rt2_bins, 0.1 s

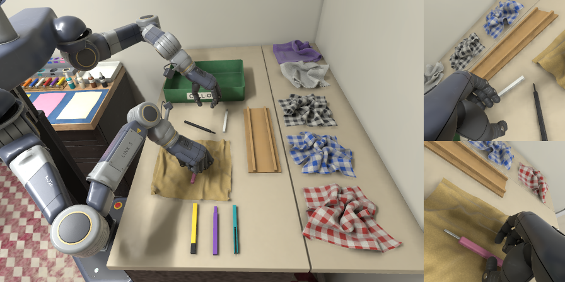R 491 -117 19, 0 0 -100, 99 -15 0, 12, tips 17 28 107, 18 67 108, 7 44 74, -10 40 66, -22 39 59. L 514 138 77, -1 0 -100, -99 14 1, 31, tips 15 -24 125, 21 -69 125, 4 -70 125, -12 -70 121, -28 -72 109. Base. Camera 602 -637 641, -7 71 -70, 100 4 -7

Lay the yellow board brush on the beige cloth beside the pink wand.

0 129 116 130 128 128 133 222 128 128 128 128 128 128 128 128 128 128 128 128 128 128 128 128 128 128 128 128 128 173 128 128 128 128 128 128 128 128 128 128 128 128 128 128 128 128 128 128
